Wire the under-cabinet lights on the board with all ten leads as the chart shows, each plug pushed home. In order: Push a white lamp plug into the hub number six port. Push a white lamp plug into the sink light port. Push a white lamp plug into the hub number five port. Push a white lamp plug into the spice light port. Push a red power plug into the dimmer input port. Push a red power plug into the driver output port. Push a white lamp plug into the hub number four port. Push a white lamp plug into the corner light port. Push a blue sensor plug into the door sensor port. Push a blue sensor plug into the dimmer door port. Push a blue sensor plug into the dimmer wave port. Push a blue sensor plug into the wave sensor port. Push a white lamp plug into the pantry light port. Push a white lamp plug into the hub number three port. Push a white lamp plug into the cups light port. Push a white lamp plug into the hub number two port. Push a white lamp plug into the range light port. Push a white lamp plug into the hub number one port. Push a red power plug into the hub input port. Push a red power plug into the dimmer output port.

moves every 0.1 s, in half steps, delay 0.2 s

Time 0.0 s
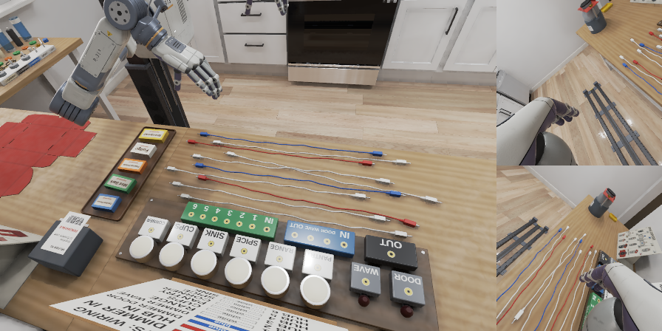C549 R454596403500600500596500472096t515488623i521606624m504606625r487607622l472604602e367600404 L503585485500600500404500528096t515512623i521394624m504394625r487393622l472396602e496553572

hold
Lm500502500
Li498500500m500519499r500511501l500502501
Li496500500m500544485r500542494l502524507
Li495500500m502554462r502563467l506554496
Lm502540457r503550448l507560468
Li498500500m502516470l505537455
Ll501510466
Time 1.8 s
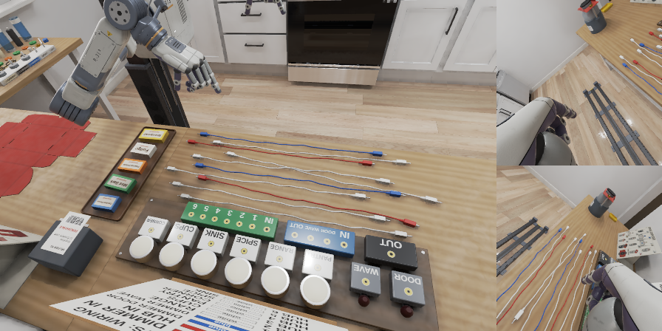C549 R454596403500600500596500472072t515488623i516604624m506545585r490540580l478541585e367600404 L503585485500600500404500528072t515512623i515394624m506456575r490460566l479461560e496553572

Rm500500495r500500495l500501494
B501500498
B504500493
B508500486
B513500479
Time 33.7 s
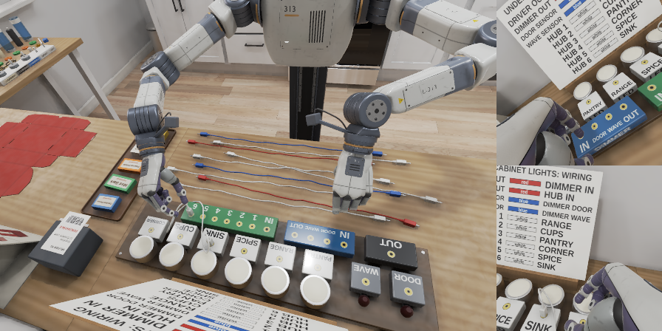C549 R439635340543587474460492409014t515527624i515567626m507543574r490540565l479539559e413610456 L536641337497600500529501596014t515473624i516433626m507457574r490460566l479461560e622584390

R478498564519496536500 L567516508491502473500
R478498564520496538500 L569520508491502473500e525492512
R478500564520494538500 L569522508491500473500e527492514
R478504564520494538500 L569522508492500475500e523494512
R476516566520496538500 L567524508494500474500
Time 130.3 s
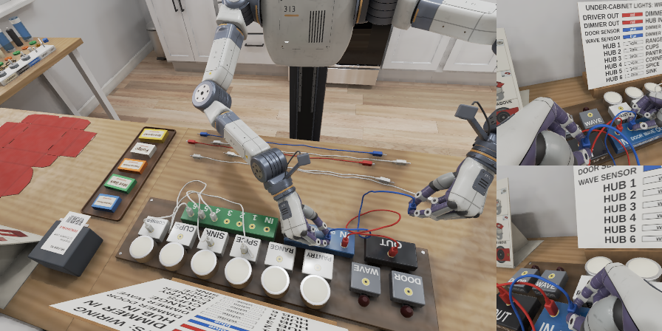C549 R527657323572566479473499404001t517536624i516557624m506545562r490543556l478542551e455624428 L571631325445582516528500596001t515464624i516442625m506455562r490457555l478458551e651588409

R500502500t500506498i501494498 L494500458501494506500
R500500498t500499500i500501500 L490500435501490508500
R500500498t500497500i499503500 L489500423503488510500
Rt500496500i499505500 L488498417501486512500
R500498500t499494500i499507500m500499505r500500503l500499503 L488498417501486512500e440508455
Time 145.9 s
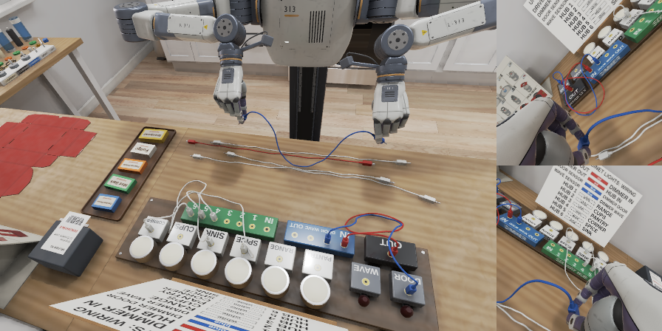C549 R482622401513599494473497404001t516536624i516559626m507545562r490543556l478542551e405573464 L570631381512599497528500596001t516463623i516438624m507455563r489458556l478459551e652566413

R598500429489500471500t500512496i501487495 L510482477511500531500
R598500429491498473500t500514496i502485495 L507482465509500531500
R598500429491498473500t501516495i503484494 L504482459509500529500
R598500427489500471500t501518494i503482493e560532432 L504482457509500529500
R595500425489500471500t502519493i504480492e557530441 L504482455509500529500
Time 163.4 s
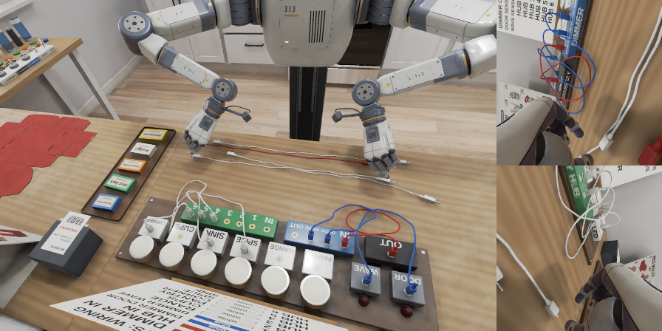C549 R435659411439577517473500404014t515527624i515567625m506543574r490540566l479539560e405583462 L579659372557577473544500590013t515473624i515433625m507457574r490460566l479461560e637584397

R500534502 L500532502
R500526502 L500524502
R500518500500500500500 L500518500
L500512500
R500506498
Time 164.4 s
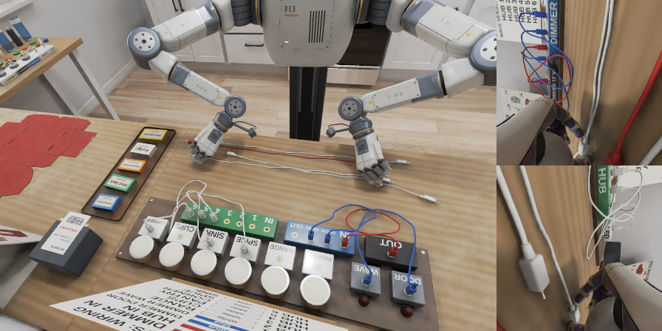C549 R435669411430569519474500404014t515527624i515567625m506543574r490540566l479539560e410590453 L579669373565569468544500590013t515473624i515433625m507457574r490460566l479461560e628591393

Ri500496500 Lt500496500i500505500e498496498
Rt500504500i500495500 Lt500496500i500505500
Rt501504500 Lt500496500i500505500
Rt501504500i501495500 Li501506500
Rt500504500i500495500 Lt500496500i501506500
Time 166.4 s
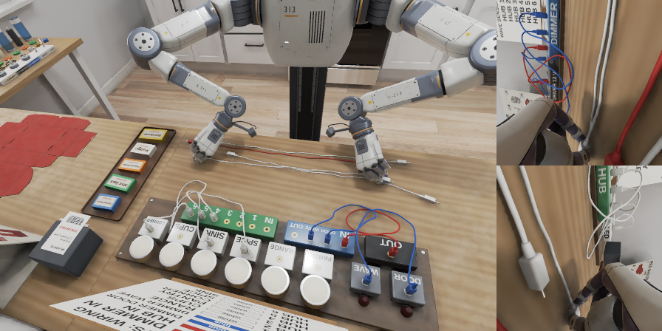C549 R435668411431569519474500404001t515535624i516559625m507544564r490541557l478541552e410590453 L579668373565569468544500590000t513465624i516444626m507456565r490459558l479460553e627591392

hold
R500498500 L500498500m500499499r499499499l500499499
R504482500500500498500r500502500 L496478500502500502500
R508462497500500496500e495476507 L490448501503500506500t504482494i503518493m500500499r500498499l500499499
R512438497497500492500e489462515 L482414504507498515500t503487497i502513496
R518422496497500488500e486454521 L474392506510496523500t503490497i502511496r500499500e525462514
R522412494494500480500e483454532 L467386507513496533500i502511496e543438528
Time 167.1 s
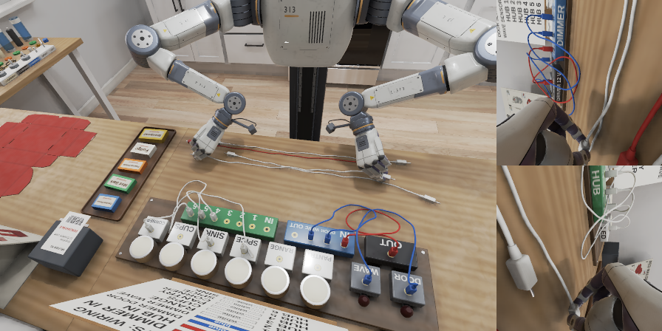C549 R436664411432571519474500404002t515535624i516559625m507545563r490543556l478542551e409588454 L577663373563571469544500590001t513466624i516444626m507455563r490457556l478458551e628589393

R525412492494500476500e481456538 L463396507515496537500t503488497i502512496e541440528
R523416490491500473500e480460546 L452408500518496541500t503485496i502513496
R521426490491502471500 L442426497518494539500t502488497i501510497
R515438487491500471500 L429438489518494539500t502489497i502511496
R505450484491500471500 L422448483518494539500i502512496
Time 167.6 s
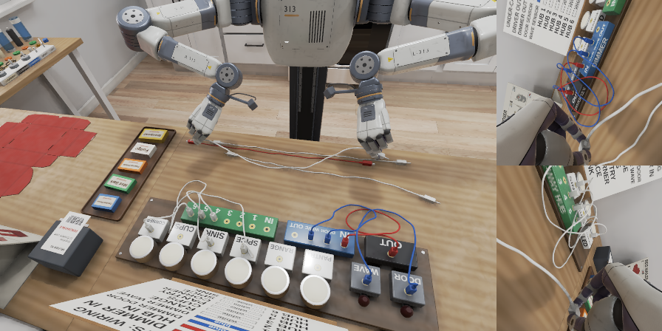C549 R442643409447584514473499404002t515535624i516559625m507545563r490543556l478542551e404577464 L566638374539590482540501592002t514466625i516443627m507455562r490457556l478458551e638574399

R496464480491500471500 L418454481518496541500
R490472479491500469500 L416456482516496541500
R486478479491500469500 L414458484516496541500t502488497i502513496
R484478479491500469500t501508498 L412460484516494539500t502489497i502512496e472494484
R484480479491500471500 L402470487516494539500
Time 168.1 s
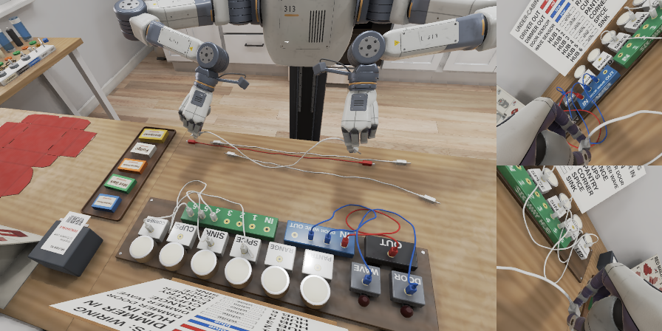C549 R443636405467594509473500404002t515535624i516559625m507545563r490543556l478542551e401575474 L548628371512599494536501593002t514466625i516443626m507455562r490457556l478458551e635573397

R484480477491500471500 L391478492515496537500
R484480477491500471500 L383490499515496533500t502488496
R484480477491502469500 L380494501513496531500t502486496i502514495
R484482479491502469500 L378498503513496531500t502484495i502516494e425518471
R484482479489500469500e497500536 L380498505511496531500t503482494i503518493
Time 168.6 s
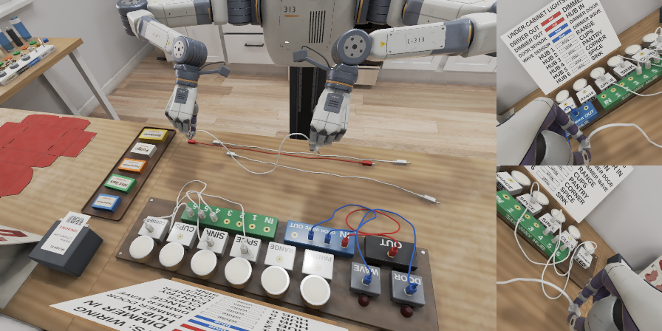C549 R440631399490599503473500404002t515535624i516559625m507545563r490543556l478542551e398577485 L522622369483598507533499595002t513466625i516443626m507455562r490457556l478458551e625574391

R484482479489500471500e497504532 L380500505511496531500t503481493i504519492
R484480479489500471500e499504528 L380500505511496531500t503479492i504521491
R484482479491500469500 L380502501513496531500
R484482479491500469500 L383504497513496529500t506480493
R484484477491500469500 L395510472511496529500t508479493
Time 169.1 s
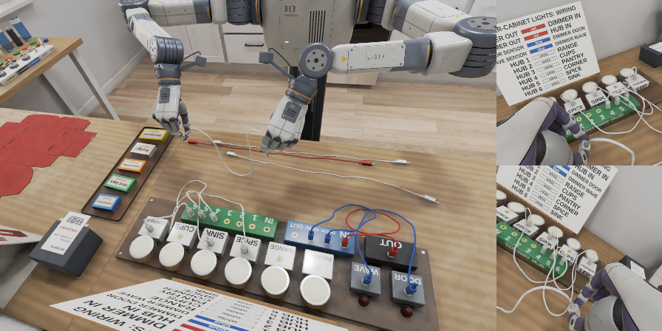C549 R438627394515599495473500404002t515535624i516559625m507545563r490543556l478542551e397578493 L493622370460590515530498595000t511465624i518444626m507455562r490457556l478458551e606579385

R484486475491500471500 L410518440511496527500e442544499
R481490466491500471500 L435528408508496523500e456542502
R482498453491500471500 L454534392508498519500e460538504
R478514440492502475500 L468548389506498518500e462542505
R477526428492502479500 L474560394503498516500e459544508
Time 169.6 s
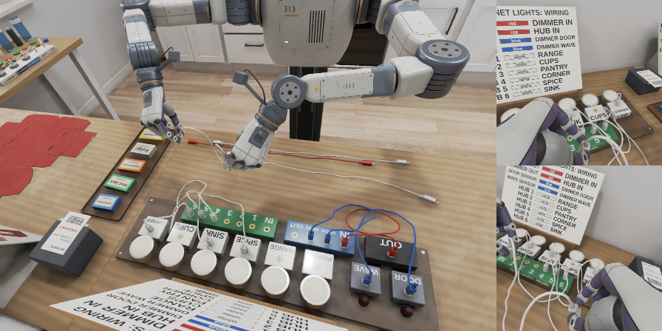C549 R434623386541591489473500404002t515535624i516559625m507545563r490543556l478542551e397580495 L470626356441577522528495596001t512466625i516444626m507455562r490457556l478458551e588590384

R477536422494500482500 L483586423503498512500e465554511
R479536422495500484500i501493498 L492604455501498506500e471560513
R482532433495500488500t501509497i502491497 L498602482e483554514
R487522451497502492500t501511496i502489496 L501576494
R494512474498502496500t501513496i502487496r500500499 L502542500
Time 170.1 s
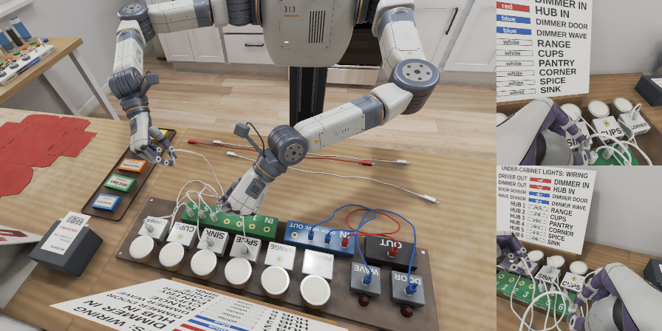C549 R430629370553584485473500404002t515535624i516559625m507545563r490543556l478542551e398581484 L465643341435572524528494596001t513466625i516444626m507455562r490457556l478458551e581600386

Rt501507498i501493498m500500499 Lt505484495i502514495
R498500500 Lt505489497i501509497
hold
Lt503488497
hold
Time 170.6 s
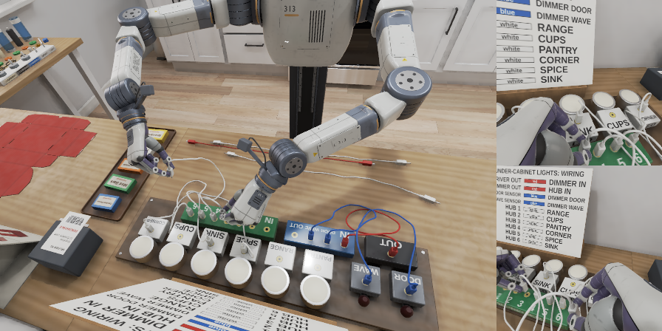C549 R429631365555582484472500404002t515536624i516559625m507545562r490543556l478542551e399583478 L466650341434572523528495596002t515466625i516443626m507455562r490457556l478458551e579605387

hold
L504506498497498506500
L508512495493498511500t501489496i502511496
L510516497495500511500
L504510500
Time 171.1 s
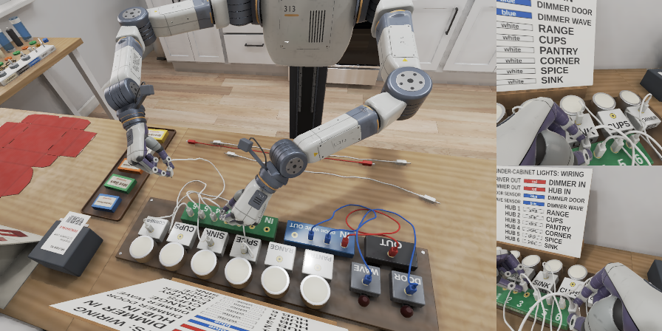C549 R429631365555582484472500404002t515536624i516559625m507545562r490543556l478542551e399583478 L466651340433571522527497596002t515466625i516443626m507455562r490457556l478458551e580605387

L500508500
L498510500
L500510500t500489497
L500510500
hold
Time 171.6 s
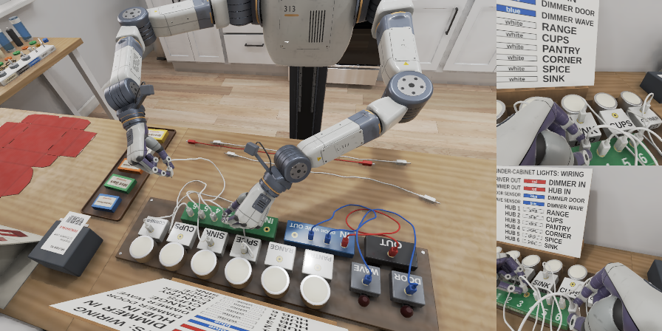C549 R429631365555582484472500404002t515536624i516559625m507545562r490543556l478542551e399583478 L466653340430569521528499596002t515466624i516443626m507455562r490457556l478458551e582609388

L500504502
hold
hold
Lt501486496i502512496
Lt501483495i502516494
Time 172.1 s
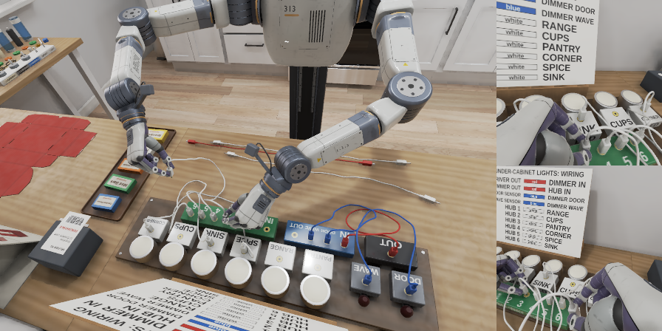C549 R429631365555582484472500404002t515536624i516559625m507545562r490543556l478542551e399583478 L467654340430569521528499596002t514466625i516444626m507455562r490457556l478458551e581609388

L498506500t502477492i504522491
L496510500t502475491i505525489
L496514500t503473489i506528487
L498518498
L498520498i505527487
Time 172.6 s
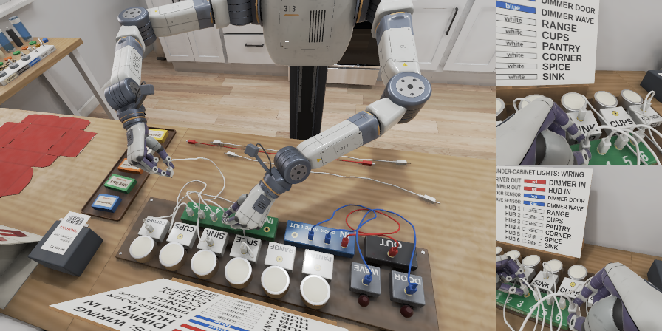C549 R429631366555582484472500404002t515536624i516559625m507545562r490543556l478542551e399583478 L466655340430569521528499596001t514465625i516444626m507455562r490457556l478458551e581610389

L500522500
L500524500
L500526498
Rt502507498m500500501
hold
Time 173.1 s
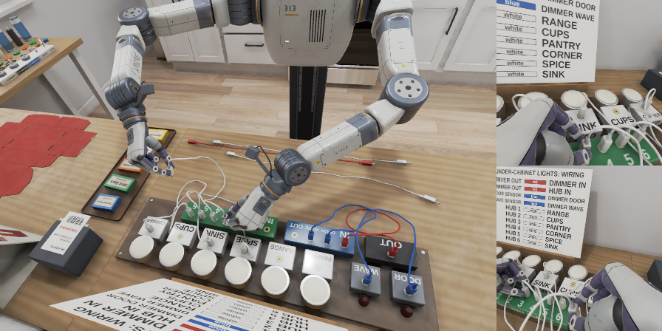C549 R429631366555582484472500404002t515536624i516559625m507545562r490543556l478542551e399583478 L466657340430568521528500596001t515466625i517444626m507455562r490457556l478458551e580611389

hold
Lt500473489
hold
hold
hold
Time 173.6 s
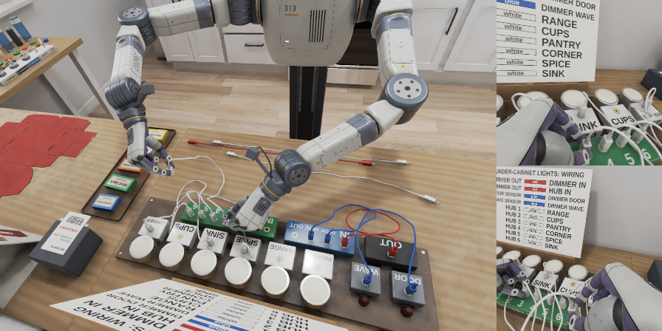C549 R429631366555582484472500404002t516535624i516559625m507545563r490543556l478542551e399583478 L466657340430568521528500596001t515466625i517444626m507455562r490457556l478458551e580611389

L498508498t500484495i502515494
R504502496 L498502498t500499500i500502500
R523500490500500498500 L498500498t500502500i500498500
R551498483498502496500 L500500500t500503500i499496500
R582496476498504496500 Lt500507499i499490499m500500502r500501502l500501501
R604496474498506496500e512478459 L502496500t500509499i498489499m500501505r500502504l500501504
R616496473497506494500 L510486495t500504499i499493499m500503506r500504505l500501503e512488495
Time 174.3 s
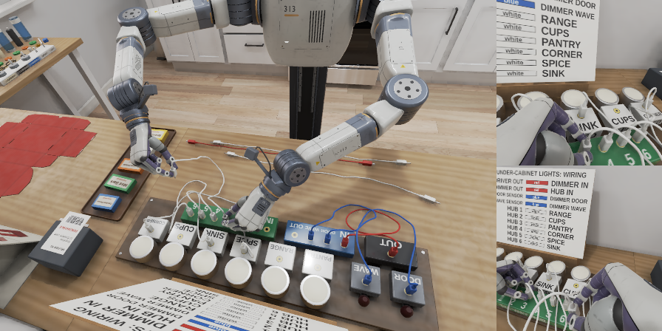C549 R433631364556581483472499404002t516536624i516559625m507545563r490543556l478542551e399583477 L466657340431569521528499596005t515469625i517442626m507455562r490457556l478458551e580611389

R618498473495506494500 L523472492i499498500m500500505r500502506l501501505e525478490
R618498475495506494500 L541442486t500498500m500499504r500500504e547464486
R618500477497506494500 L557418485498500498500i500501500m500499504r500499503l500500503e561454482
R618500477497506494500 L566402480498500496500m499500502r500500502l500500502e569442484
R616500477497508494500 L572404479497500494500m499500502r500500502e569440488
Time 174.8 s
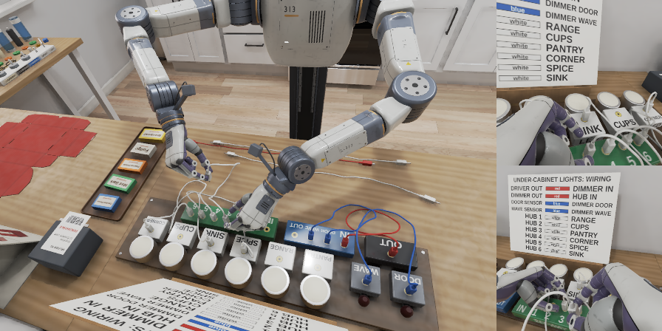C549 R459630358558579478467498406002t516536624i516559625m507545563r490543556l478542551e403578465 L470652339430569521528499596015t515474624i515432625m507456570r490460563l478460556e585608388

R616500475495508494500 L586428476499500494500m500500502e576452495
R616502475 L602452474499500494500m500500502r500500501l501500501e582464500
R616502471496506496500 L616476471499500494500e591478510
R613500463498506496500 L620482469497502494500m500500501e588482514
R597500441497506494500 L620486469497502492500l500501501
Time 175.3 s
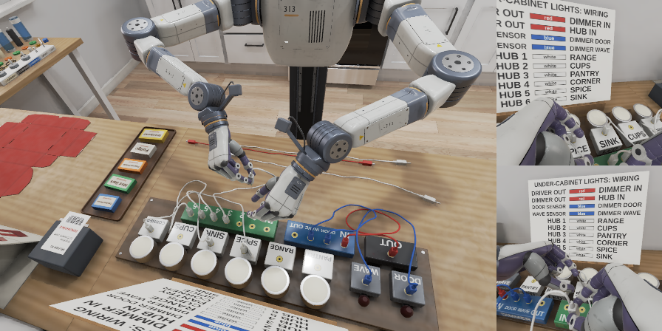C549 R486630353560576474463497407002t516535624i516559625m507545563r490543556l478542551e412582450 L489634334433572519527500596014t515474624i515433625m506456573r490460566l478460559e602596386

R579500418498504496500 L618488469497502492500
R557500400498504496500 L618490471499500492500
R546500393t502509497i501491497 L620490471499500494500
R540500388498504498500t502511496i501489496 L622494471499500494500e567494528
R538500388498504498500t502513496i502487496 L620500469497500492500e561492529
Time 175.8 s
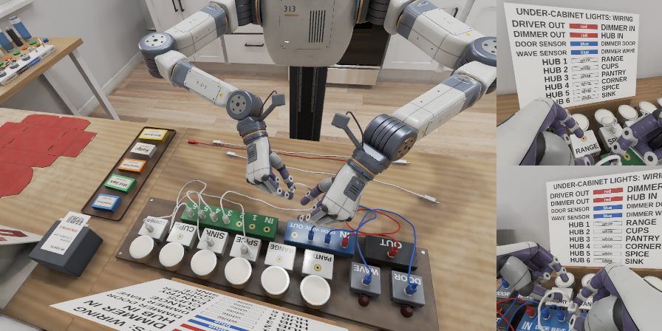C549 R508630338561573470459497409002t516535624i516559625m507545563r490543556l478542551e428587432 L517630327437576518528500596014t515474624i515433625m506456574r490460566l479461560e622593390

R536514390498504498500t502514495i502485495 L620510469497500492500
R531532399498502498500t502516494i503484494e606520454 L616518469497500492500
R521566428498502498500t502517494i503483493e588538470 L618526469499500494500
R510590459e563552484 L612526470497500494500
R501594486498502500500e534554499 L592524477
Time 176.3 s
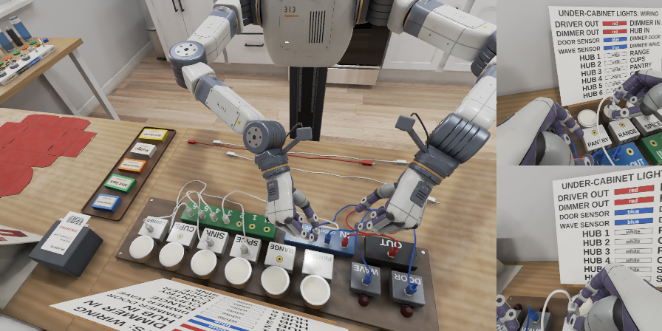C549 R518633313562572469457497410001t516536624i516559625m507545563r490543556l478542551e452590418 L545631321442580517527500596014t515474624i515433625m506456574r490460566l479461560e636593397

R496570496 L565516484498500496500
R496538498t501511496i501489496m500500499 L535510493
R498516500t501506498i500493498 L516504497500500498500
hold
Rt501507498
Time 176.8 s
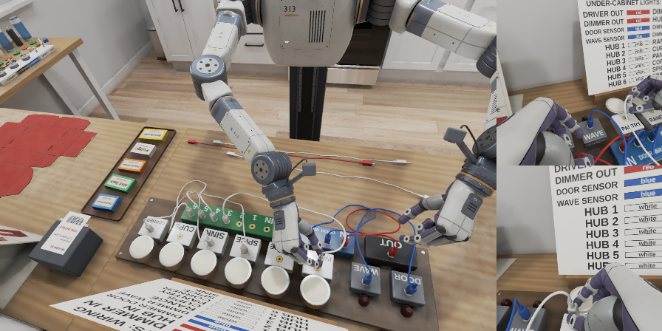C549 R519650308562572468457497410001t516536624i517559625m507545563r490543556l478542551e461599417 L565636316444582515527501596014t515474624i515433625m506456574r490460566l479461560e642595402

Rm500500501 L498500500
hold
hold
L498500500
hold
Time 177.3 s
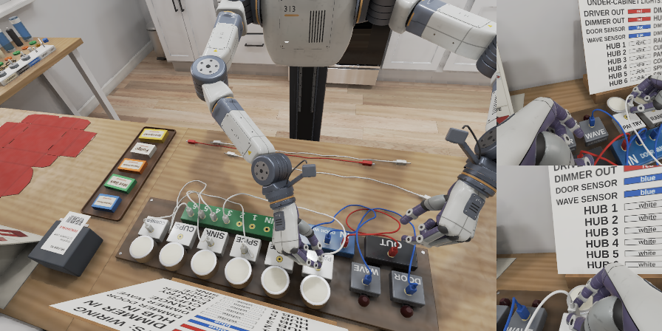C549 R519650308562572467457496410002t516535624i516559626m507545563r490543556l478542551e461599417 L565636316445582516527500596014t515474624i515433625m506456574r490460566l479461560e642595402

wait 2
R498508500496500500500
R496516502490500499500
R496518504
R498512502
R500510500
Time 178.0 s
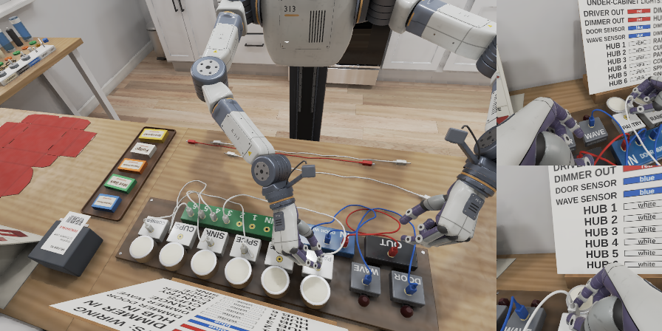C549 R519651308562571466457494410002t516535624i516559626m507545563r490543556l478542551e460601417 L565636316445582516527500596014t515474624i515433625m506456574r490460566l479461560e642595402

R500510500
R500510500
R500508500t499507498
R500508500
hold
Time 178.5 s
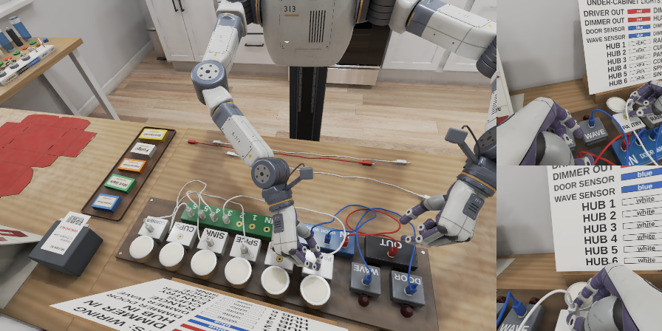C549 R519654308562570464457493410002t516535624i516559626m507545563r490543556l478542551e460604418 L565636316445582516527500596014t515474624i515433625m506456574r490460566l479461560e642595402

hold
Rt501509498i502490497
Rt501511497i502488496
R502504498t501517494i503483493
R502508498t501521492i503479491
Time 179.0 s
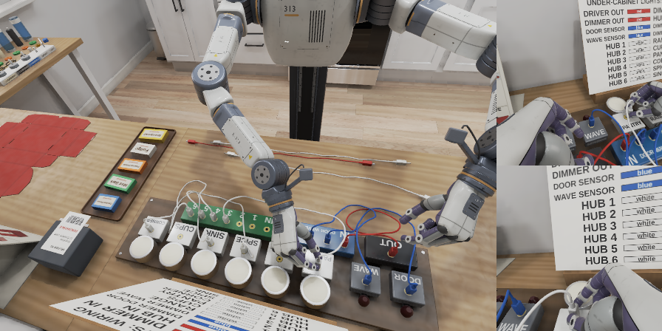C549 R518654308562570464457493410002t516535624i516559625m507545563r490543556l478542551e460604418 L565636316445582516527500596014t515474624i515433625m506456574r490460566l479461560e642595402

R502512498t502523490i504476489
R500518500t502523490
R500520500
R500522500
R500522498
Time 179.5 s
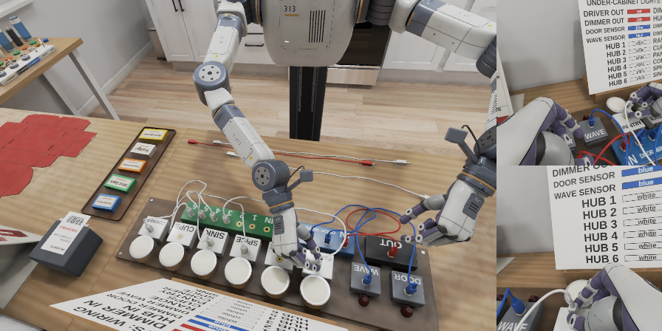C549 R519656308562569464457492410000t516537624i516558625m507545563r490543556l478542551e461605418 L565636316445582516527500596014t515474624i515433625m506456574r490460566l479461560e642595402

R500524498
R502522498
hold
hold
Rt499522491
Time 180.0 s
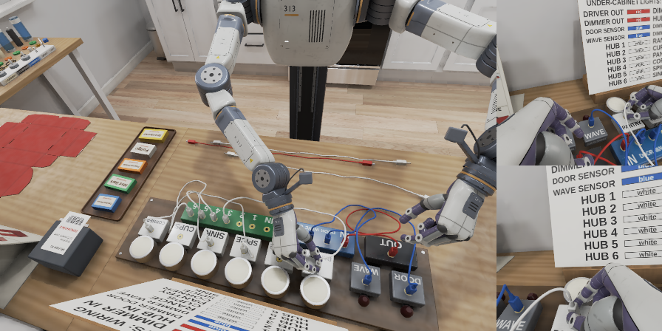C549 R519658308562569464457492410000t517537623i516558625m507545563r490543556l478542551e462606418 L565636316445582515527500596014t515474624i515433625m506456574r490460566l479461560e642595402

hold
Rt499517494i503482493
R500508500t500506498i501494498e500496498 L506502503497502494500
R500502500t500499500i499501500e498492496 L513502511495504488500
R502500498t500497500i499503500e498492500 L522500520492506483500
Rt499495500i499504500e502496498 L526500526492506481500
R500496500t499492500i500507499m500498503r500498504l501498502 L529498531490506479500
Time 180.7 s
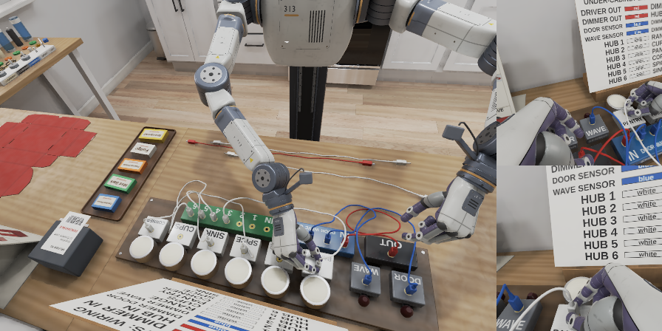C549 R519658308562570464457492410003t517535624i516560626m507545563r490543556l478542551e462606418 L566636317449585515529501596014t515474624i515433625m506456574r490460566l479461560e643594402

R498494502t498493501i499505500m500499503l501497504 L529498531490508477500
R490486505m500499507r500498507l500499504 L529498531488508477500
R481474510500500502500t499499500m499500506r500500504l500499503 L529498531490508477500
R464446519503500506500r500500504 L529498531490508477500
R453418530505500510500m500500502l500500502 L529498531490508477500
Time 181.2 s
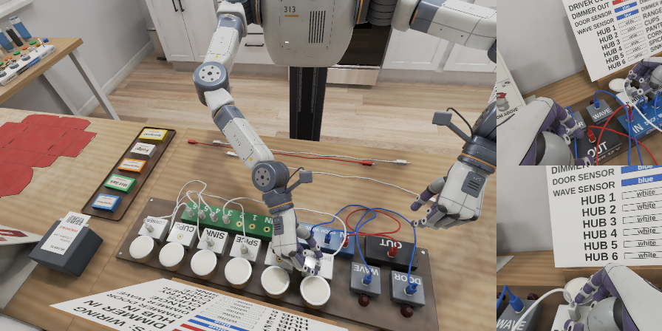C549 R518656309562570464457493410014t515526625i515567625m507543569r490541562l478540555e461605418 L574636324465593509534503594014t515474624i515433625m506456574r490460566l479461560e649591407

R449400539510500517500m500500502r500500502l500500502e429410513 L527498534490508477500
R454404548514500523500m500500502r500500502e439398516 L529500533490506477500
R456428568517500531500m500500502l501500502 L529500531490508477500
R456458588519498532500m500500502r500499501 L531502531488508477500
R453482603519498532500 L529504531488508477500
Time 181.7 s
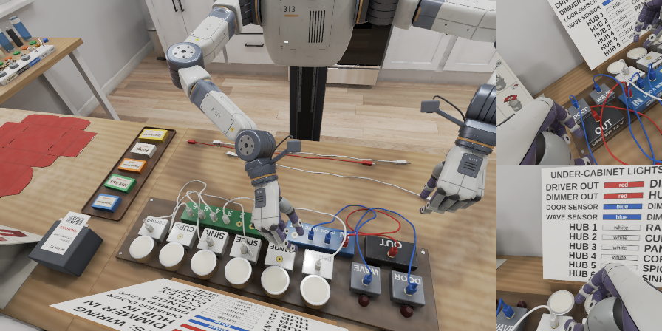C549 R507638317553579468457493410013t515527624i515567626m506543573r490541565l478539558e446590421 L581636332484599503540504591014t515474624i515433625m506456574r490460566l479461560e655588413

R454492607519498530500l500500501e443448539 L529504533490508477500
R456498609517500531500e451448539 L531510535490506477500
R458500608517500533500 L534518537490506477500
R458500610519498532500 L536524537490508477500
R456500609519498532500 L536530537490508477500
